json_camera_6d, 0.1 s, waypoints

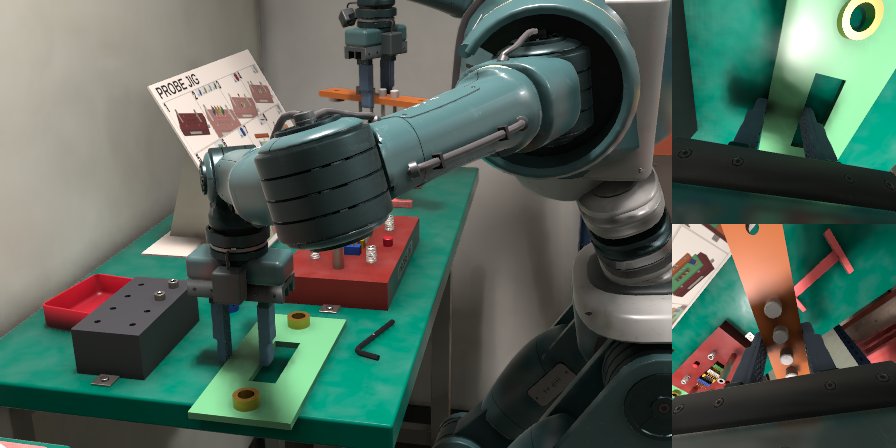R 71 -216 1417, 3 95 32, 68 -26 69, 40. L -104 146 941, 2 95 31, 97 6 -24, 39. Base. Camera 456, -3 -95 -32
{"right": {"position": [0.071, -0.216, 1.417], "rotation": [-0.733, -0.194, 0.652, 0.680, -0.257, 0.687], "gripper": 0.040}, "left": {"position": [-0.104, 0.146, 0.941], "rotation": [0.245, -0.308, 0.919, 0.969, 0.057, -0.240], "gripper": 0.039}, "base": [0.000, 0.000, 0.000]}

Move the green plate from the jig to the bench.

{"right": {"position": [0.071, -0.217, 1.416], "rotation": [-0.731, -0.196, 0.654, 0.682, -0.256, 0.685], "gripper": 0.030}, "left": {"position": [-0.103, 0.145, 0.941], "rotation": [0.245, -0.307, 0.920, 0.969, 0.056, -0.240], "gripper": 0.050}, "base": [0.000, -0.001, 0.000]}
